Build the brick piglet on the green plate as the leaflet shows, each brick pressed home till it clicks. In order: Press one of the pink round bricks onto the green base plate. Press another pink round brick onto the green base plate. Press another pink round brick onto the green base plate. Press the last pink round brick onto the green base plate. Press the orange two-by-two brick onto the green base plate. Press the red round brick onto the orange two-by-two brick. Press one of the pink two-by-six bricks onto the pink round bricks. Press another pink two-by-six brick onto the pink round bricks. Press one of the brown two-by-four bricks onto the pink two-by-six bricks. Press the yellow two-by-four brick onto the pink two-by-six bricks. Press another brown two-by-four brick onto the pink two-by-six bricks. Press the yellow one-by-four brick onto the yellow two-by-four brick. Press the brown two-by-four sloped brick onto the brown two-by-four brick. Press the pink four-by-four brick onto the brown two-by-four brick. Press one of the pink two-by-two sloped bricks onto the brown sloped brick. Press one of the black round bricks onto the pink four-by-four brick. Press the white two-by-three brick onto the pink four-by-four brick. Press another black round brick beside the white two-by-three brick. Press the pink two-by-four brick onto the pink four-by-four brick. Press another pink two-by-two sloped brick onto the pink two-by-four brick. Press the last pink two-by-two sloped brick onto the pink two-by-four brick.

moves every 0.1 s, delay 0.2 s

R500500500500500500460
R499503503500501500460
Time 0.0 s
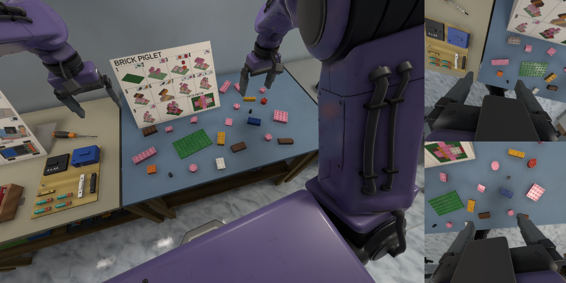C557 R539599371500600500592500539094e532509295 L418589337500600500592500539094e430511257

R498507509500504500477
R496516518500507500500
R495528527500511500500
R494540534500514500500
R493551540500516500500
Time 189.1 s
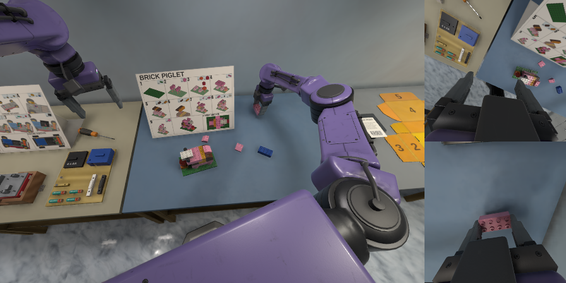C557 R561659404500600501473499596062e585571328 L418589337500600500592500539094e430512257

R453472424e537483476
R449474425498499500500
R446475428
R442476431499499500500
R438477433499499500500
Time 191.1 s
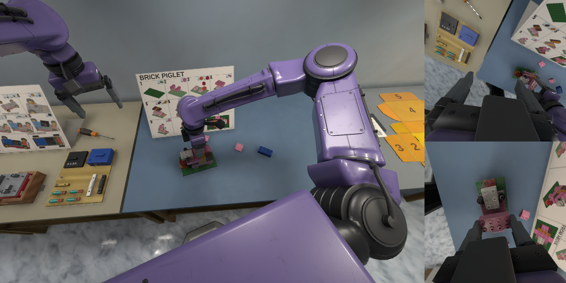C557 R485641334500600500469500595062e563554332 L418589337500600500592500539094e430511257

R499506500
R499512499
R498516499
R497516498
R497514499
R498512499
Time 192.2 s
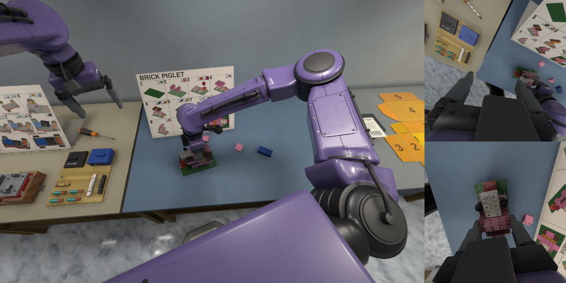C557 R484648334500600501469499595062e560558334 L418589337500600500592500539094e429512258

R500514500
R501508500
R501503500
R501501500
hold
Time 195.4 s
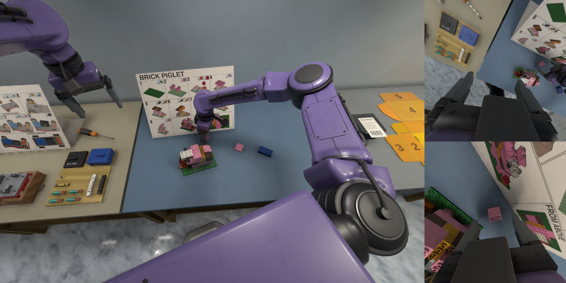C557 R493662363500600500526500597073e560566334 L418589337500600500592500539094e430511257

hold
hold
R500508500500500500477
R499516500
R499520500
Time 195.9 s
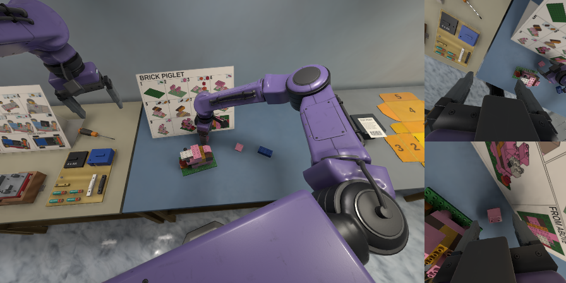C557 R493663363500600500526500597062e560567334 L418589337500600500592500539094e430512257

R499518500
R500512499500501500500
hold
hold
R500500500
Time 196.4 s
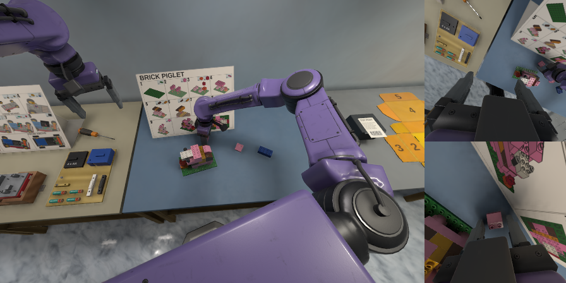C557 R493669363500600500526500596050e558570334 L418589337500600500592500539094e430512257

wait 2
R500500500500500500460
R500500500500500500460
R500500500500500500460
R500500500500500500490
R500495500500500500490
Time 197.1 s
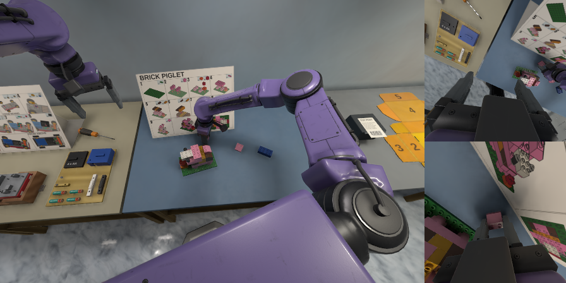C557 R493669363500600500527500596030e558570334 L418589337500600500592500539094e430512257

R500486500500500500490
R500472500
R500456500e513477498
R499441498500502500500e514470497
R498430495500505500500e515465495
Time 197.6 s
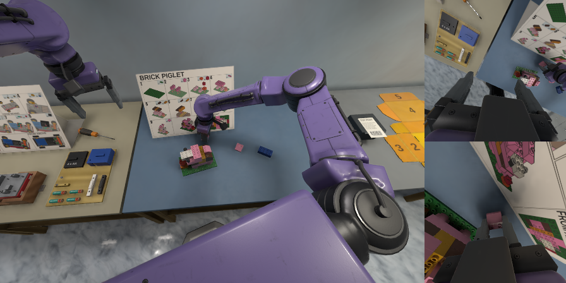C557 R493663363500600500527500596030e560566334 L418589337500600500592500539094e430512257

R495431488500513499500e510463494
R490443478499524499500
R486460470499534499500
R483477464499541500500
R482489462500545500500e485474494
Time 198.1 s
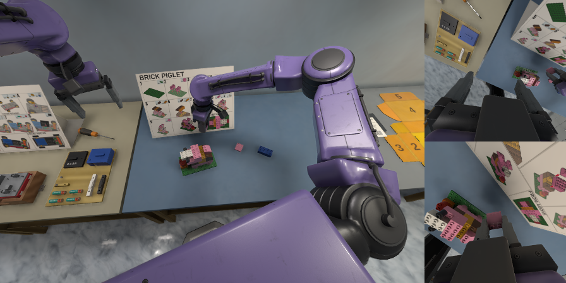C557 R490640359500600500545500589030e563553332 L418589337500600500592500539094e430512257

R482497460500546500500e482477494
R483502462500544500500e480481495
R484504466499540500500
R487506473499533500500
R491508480499524500500
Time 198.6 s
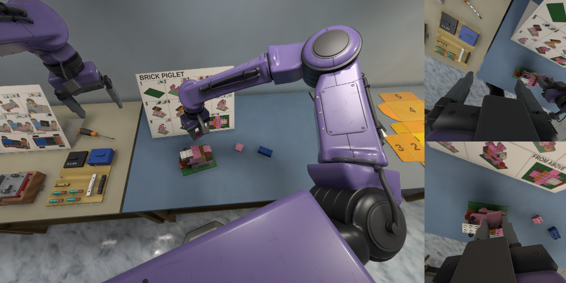C557 R484638345500600500586500551030e557544330 L418589337500600500592500539094e430512257

R494507487500516500500
hold
hold
hold
hold
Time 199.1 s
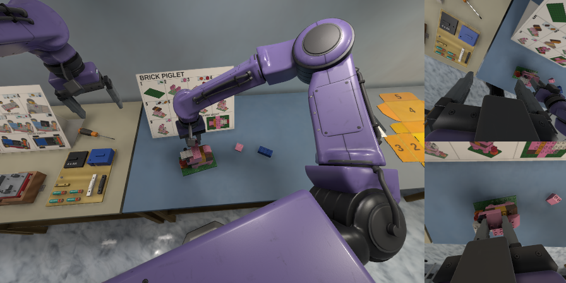C557 R481640339500600500595500531030e552542329 L418589337500600500592500539094e430512257

hold
R501503501
R501505501
R501507501
R500508501
R500510500
R500511500
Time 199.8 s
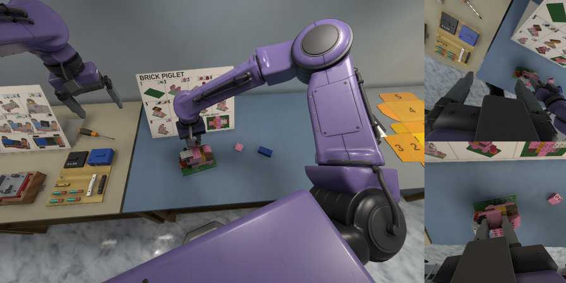C557 R482642339500600500595500531030e552542329 L418589337500600500592500539094e430512257

R500511500e500508503
R500511500
hold
hold
R501506500
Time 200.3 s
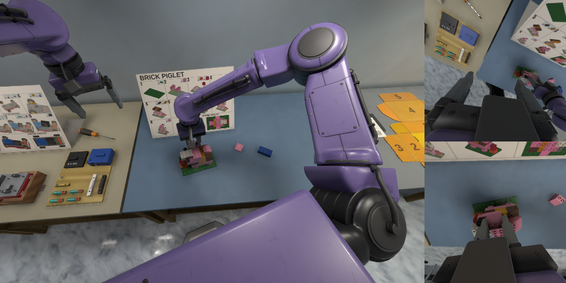C557 R481644340500600500595500531030e551544331 L418589337500600500592500539094e429512258

R501503500
R501502500
hold
hold
hold
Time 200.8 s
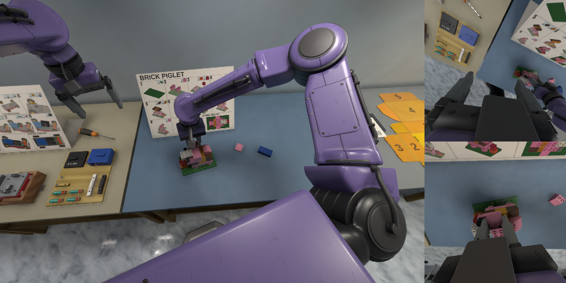C557 R482643340500600500595500531030e552544330 L418589337500600500592500539094e430512257

R500502500500500500520
hold
R500501500
hold
R500498499
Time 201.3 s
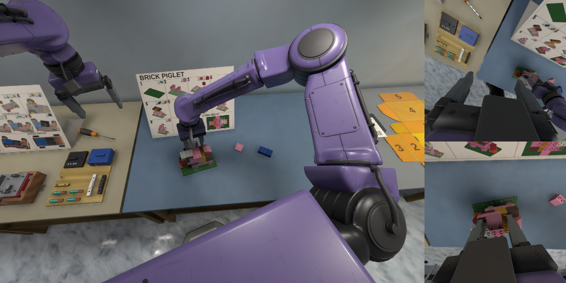C557 R482644339500600500595500531050e552544330 L418589337500600500592500539094e430512257

R501490500
R503482501500501500500
R514474504500506500500
R528471507500512500500e532481491
R545476511500519500500e545484490
R558484514500525500500e554488488
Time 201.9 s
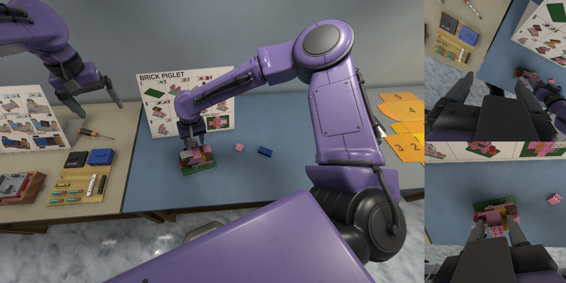C557 R484639340500600500596500528050e556540328 L418589337500600500592500539094e430512257

R566499516500528500500e555495488
R568513516499529500500e552502489
R567529516499528500500e545508491
R564541515499527500500e539515494
R561549515500526499500e532520497
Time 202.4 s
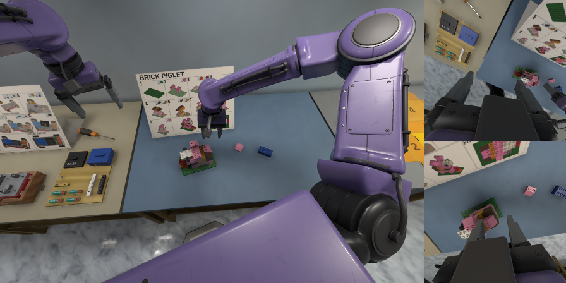C557 R505636346499600500600501497050e575538324 L418589337500600500592500539094e430512257

R558552514500525499500e527524499
R552551512500522499500e521523500
R544546510500519499500e515521501
R532537507500513500500e510517501
R521528505501509500500e505513502
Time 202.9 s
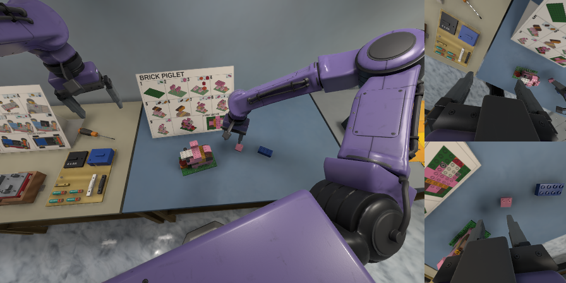C557 R526654351500600499594500465050e586546324 L418589337500600500592500539094e430512257

R512517503e503507501
Re501504501
hold
hold
hold
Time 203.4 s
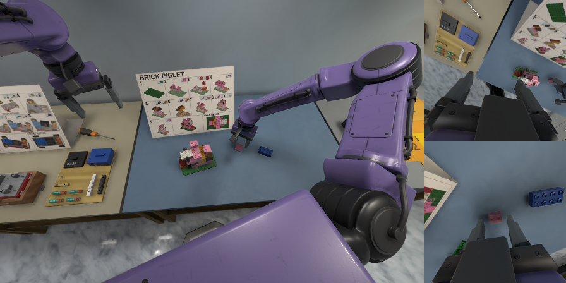C557 R534662353500600500590500456050e587549324 L418589337500600500592500539094e430511257

R499509499
R498516499
R498520499
R499518500
hold
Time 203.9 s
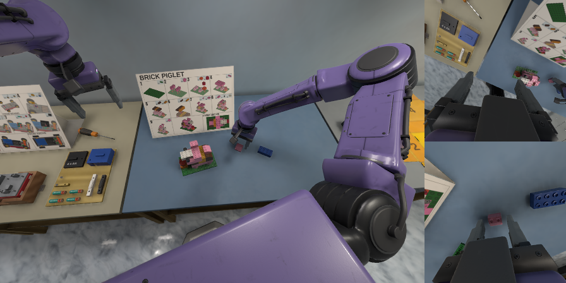C557 R533666353500600500589500455050e585551325 L418589337500600500592500539094e430511257

R500506500
hold
hold
hold
R500500500500500500460
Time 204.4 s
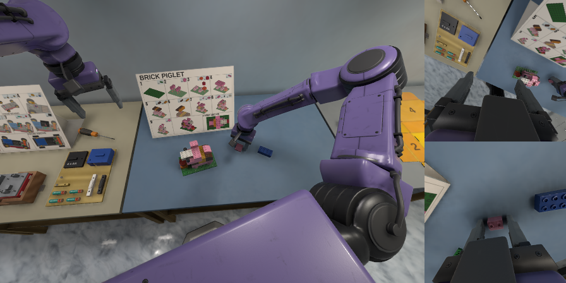C557 R533669353500600500589500455050e584552326 L418589337500600500592500539094e430512257

R500500500500500500460
R500500500500500500461
hold
R500498500
R500490500e507497496
R499479499
R494463497500497500500
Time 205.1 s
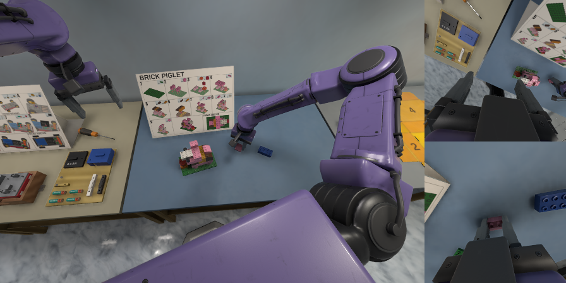C557 R533669353500600500590500455030e584552326 L418589337500600500592500539094e430512257

R487450493500494500500e510476487
R475439486499488499500e504471487
R464435480499483499500e497469489
R454435475499479499500e488469492
R448439472500476500500e480470495
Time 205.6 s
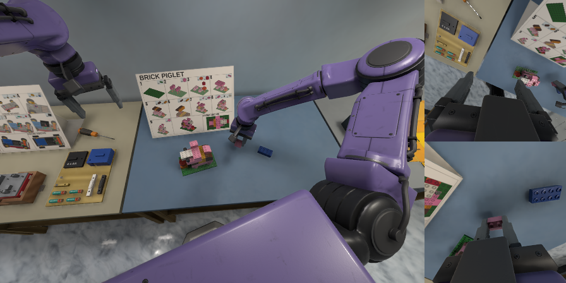C557 R528651350500600500593500464030e587543322 L418589337500600500592500539094e430512257

R442450468500473500500e470474500
R438463466500471500500e461480505
R434478463499469500500e451487510
R433489463499469500500e446493512
R437500466499471500500e446501513
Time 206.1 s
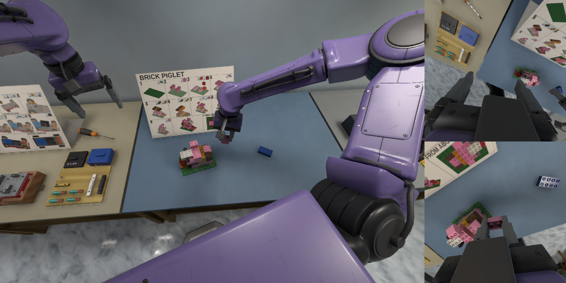C557 R509633340500600501600500493030e576534322 L418589337500600500592500539094e430512257

R445507470500475501500e451506512
R459513477500481501500
R472514484500487501500
R485511491
hold
